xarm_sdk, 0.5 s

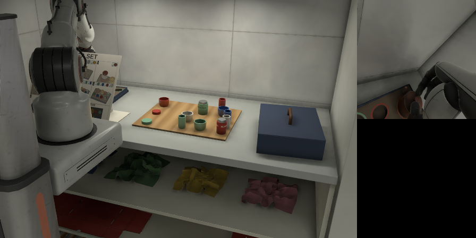R 760 491 63, 2 2 -100, 76 64 3, 7, tips 24 47 154, 25 86 157, 9 62 101, -14 59 87, -31 58 79. Base. Camera -620 -633 580, 84 36 -40, 39 -92 0
arm.set_servo_cartesian([759.9, 490.7, 63.1, 178.2, -0.1, 130.2])
arm.set_gripper_position(41)
arm.move_thumb(24.4, 46.5, 154.3)
arm.move_index(25.3, 86.5, 156.6)
arm.move_middle(9.4, 62.2, 100.8)
arm.move_ring(-14.5, 58.8, 87.0)
arm.move_little(-31.2, 57.6, 79.2)
base.move(0.0, 0.0, 0.0)

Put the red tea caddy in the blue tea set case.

arm.set_servo_cartesian([745.9, 439.8, 120.3, 178.1, 0.0, 130.2])
arm.set_gripper_position(176)
arm.move_thumb(23.4, 32.6, 155.2)
arm.move_index(23.4, 100.6, 156.6)
arm.move_middle(8.6, 62.2, 104.6)
arm.move_ring(-14.4, 58.6, 91.6)
arm.move_little(-31.1, 57.3, 82.5)
base.move(-0.2, 0.2, 0.0)
